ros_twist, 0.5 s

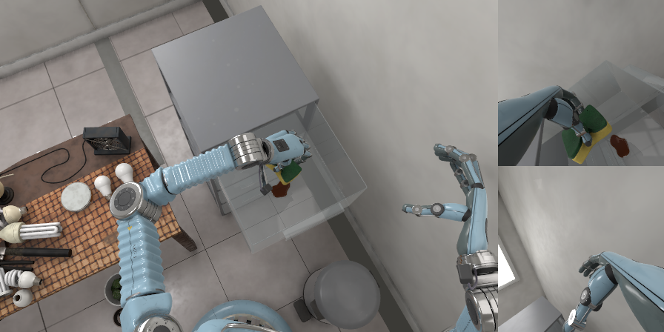R 548 -212 1188, 27 82 -50, 96 -23 14, 108, tips 16 23 126, 25 155 127, 7 155 127, -11 156 122, -28 156 103. L 607 58 882, -14 12 -98, -73 65 18, 42, tips 16 -56 128, 25 -116 128, 6 -114 128, -11 -110 123, -28 -112 106. Camera 229 39 1899, 31 11 -94, 32 -95 0

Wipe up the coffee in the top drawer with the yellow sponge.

right_twist: {linear: {x: 0.000, y: 0.000, z: 0.000}, angular: {x: 0.00, y: 0.00, z: 0.00}}
right_gripper: {position: 0.108}
right_thumb: {thumb_x: 0.000, thumb_y: 0.000, thumb_z: 0.000}
right_index: {index_x: 0.000, index_y: 0.000, index_z: 0.000}
right_middle: {middle_x: 0.000, middle_y: 0.000, middle_z: 0.000}
right_ring: {ring_x: 0.000, ring_y: 0.000, ring_z: 0.000}
right_little: {little_x: 0.000, little_y: 0.000, little_z: 0.000}
left_twist: {linear: {x: 0.000, y: 0.001, z: -0.005}, angular: {x: 0.01, y: 0.01, z: -0.01}}
left_gripper: {position: 0.028}
left_thumb: {thumb_x: 0.000, thumb_y: 0.000, thumb_z: 0.000}
left_index: {index_x: 0.000, index_y: 0.000, index_z: 0.000}
left_middle: {middle_x: 0.000, middle_y: 0.000, middle_z: 0.000}
left_ring: {ring_x: 0.000, ring_y: 0.000, ring_z: 0.000}
left_little: {little_x: 0.000, little_y: 0.000, little_z: 0.000}
